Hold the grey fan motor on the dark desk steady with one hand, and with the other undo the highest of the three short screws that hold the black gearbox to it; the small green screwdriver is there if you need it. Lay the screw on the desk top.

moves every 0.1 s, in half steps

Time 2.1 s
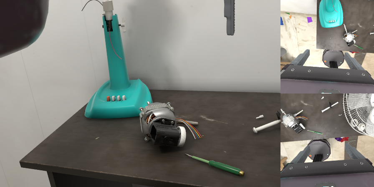C522 R549523372500600500594500465110e573432304 L457501427500600500594500465110e404418373

R499498498500500500460 L499498496500500500490
R494502502500498500460 L501506496499498498500
R489508505501496502460 L507516496498496494500
R479518513502492506460 L515532493496494487500
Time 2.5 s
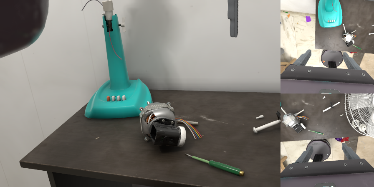C522 R548525373499600500595501467084e573432305 L459503427503600499594497467100e403419374

R469526522500486508460 L524548490493490479500
R459534529501482510460 L531566486490486474500
R450540536502480514460 L538576486489484470500e461580529
R449546537502480514465 L540582486487484466500e460586525
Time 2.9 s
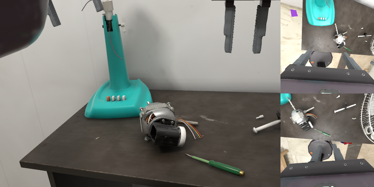C522 R539533380490599500598510481027e570436312 L466519424524597492594475478100e395432379

R449546537502478514500 L541582485487482466500
R449544537503478516500 L543580483489482466500
R450544536502478514500 L543580483489484466500
R450544536502480512500e457530551 L543580485491484469500
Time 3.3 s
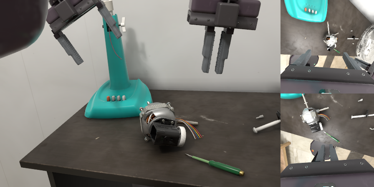C522 R528544389479598498598521497013e564443322 L476537421548587488587451494100e387449382

R450544536502482512500e453534550 L542580487491486471500
R452546536502484512500e455536545 L542580487492488473500
R452546536503486510500 L541582485492488475500
R456540533502488508500 L540574486493490479500
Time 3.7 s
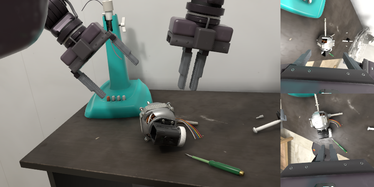C522 R517554397472596496595528509013e554451332 L485555419564576488577436506100e386466382

R462536526500488508500 L534564487495492483500
R471526522502490506500 L526548490496492487500
R481518512501494504500 L516534491497494490500
R489508505 L508516493
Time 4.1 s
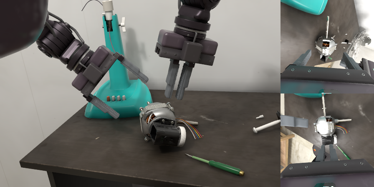C522 R511560402468595494593532515013e546457337 L490565417571569489570430511100e389476381

L505504494499500498500
hold
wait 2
L499498498
R501498496
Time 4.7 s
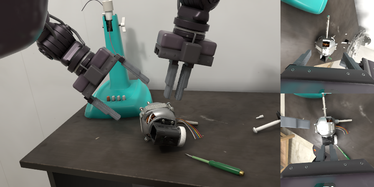C522 R511560402468595495593532515013e546457338 L490565417572569489570429512100e389477380

R502498493 L499496496
hold
hold
L501498497
hold
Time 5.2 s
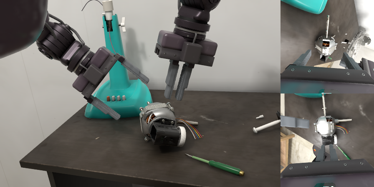C522 R511560402468595495593532515013e546457337 L490565417572569489570429512100e389477380

L503500497
R497506497 L509508495
R492516496 L519520494
R489528493 L533534492
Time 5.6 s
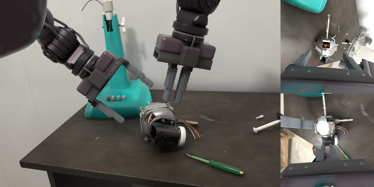C522 R510562402468595495593532515013e545458338 L493568417572569489570429512100e391479380

R487534493 L541542491e552544492
R486538494 L539538490
R486536494 L529530491
R488526495 L519516494502500499500
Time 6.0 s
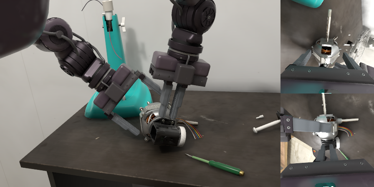C522 R508570401468595494593532515013e542464339 L500576415572569488570429512100e400486379

R492516496 L509510495502500499460
R494508495 L501506497500500500460
L497504497500500500460
L497500497500500500460
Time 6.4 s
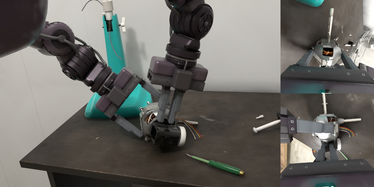C522 R506572401468595494593532515013e541466339 L501578415572569489570429511088e402488379

L499500496500500500460
L499504496501500502490
L501512496501500502490
L501518496501500502490
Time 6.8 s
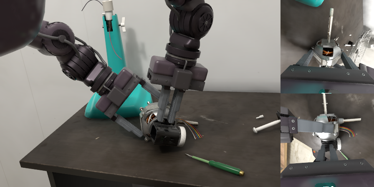C522 R506572401468595495593532515013e541466339 L501578415572569489570429511088e403488379

R501500497 L501522496499500504500
hold
L499524496
hold
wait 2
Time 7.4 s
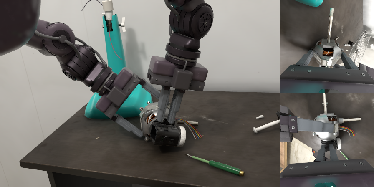C522 R506572401468595495593532515013e541466339 L501578415572568488569429511088e404488378

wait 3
R503500501
R503500503 L501524496
hold
hold
R501502497
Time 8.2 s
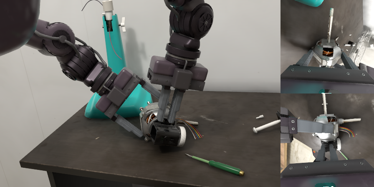C522 R506572401468595495593532515013e540466340 L501578415572568488569429511088e404488378

R495504497
R489508497
R489512497
R492514500
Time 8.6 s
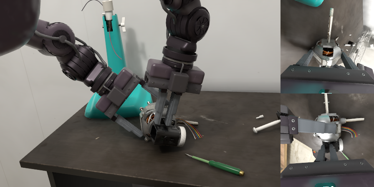C522 R504574401468595495593532515013e539468340 L501578415572568488569429511088e404488378

R497510505
R499506509
R498506513
R498506515
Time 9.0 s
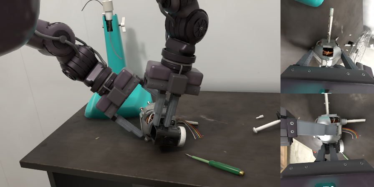C522 R504574402468595494593532515013e537469341 L501578415572568488569429511088e404488378

R497504511503502501500
hold
hold
R503500501500500508500
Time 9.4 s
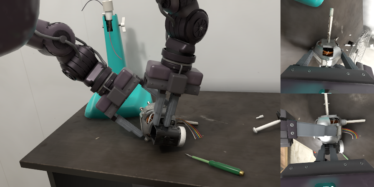C522 R504574402468595494593533514013e536469341 L501578415572568488569429511088e404488378

R505496496499500517500
R511498496498500526500
R515502500497500530500
R511502503497500524500 L499524496
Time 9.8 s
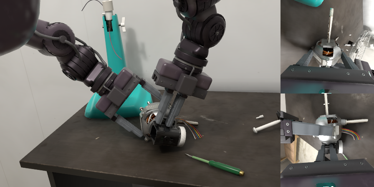C522 R505574402452587492586548514013e539473339 L501578415572568488569429511088e404488378

R504500505
R499502504
R498502501501500502500
hold
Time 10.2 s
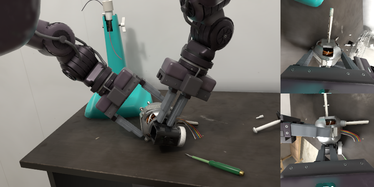C522 R506574403448585492584553513013e538475339 L501578415572568488569429511088e404488378

R502500499500500500487
hold
L501524496
hold
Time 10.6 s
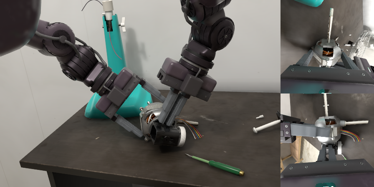C522 R506574403448585492584553513005e538475339 L501578415572568488569429511088e404488378

hold
hold
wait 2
R501502497504500484500
R502502499505500469500
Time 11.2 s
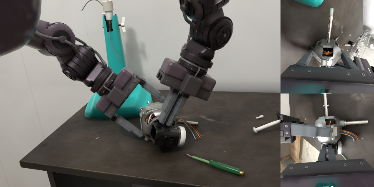C522 R506574403452587493586549514006e539473339 L501578415572568488569429511088e404488378

R502502499505500463500e489464512
R502502499507500462500
R502502499507500462500
R502502499505500463500e466494513
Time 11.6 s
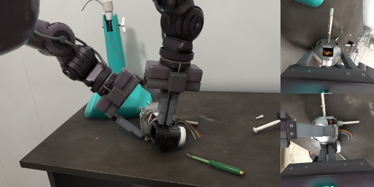C522 R506574403479598497597521515006e536466341 L501578415572568488569429511088e404488378

R502502499505500463500
R502502499506500465510
R502500499504500478507
hold
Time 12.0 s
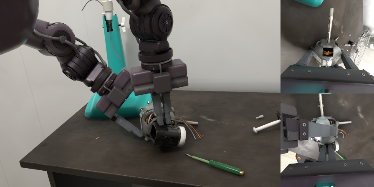C522 R506574403504600501599496516006e528465344 L501578415572568488569429511088e404488378

hold
R499502498
hold
R499504498499500503500
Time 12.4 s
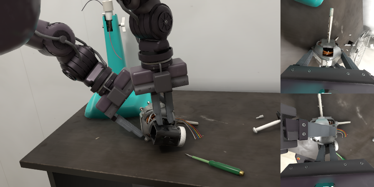C522 R506574403504600501599496516012e528465344 L501578415572568488569429511088e404488378

R499498498498500513500
R499494498496500526500
R504492499495500533500
R508494500495500533500
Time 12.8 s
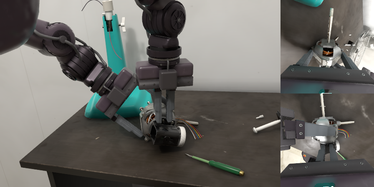C522 R506573403491600499598509516013e535465342 L501578415572568488569429511088e404488378

R508498500495500533500
R506500500495500531500 L499522496
R502500499498500520500
hold
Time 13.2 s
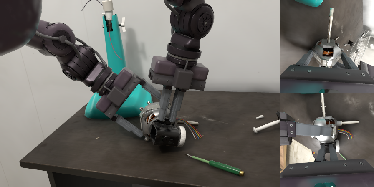C522 R507572403468595496593532515013e540469339 L501578415572568488569429511088e403488378

hold
R502500499500500500487
hold
hold
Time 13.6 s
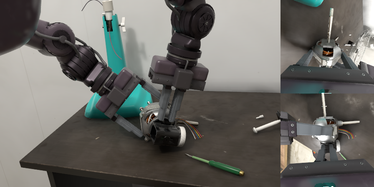C522 R507572403468595496593533515013e540469339 L501578415572568488569429511088e404488378

hold
hold
hold
R502502499
R497514499
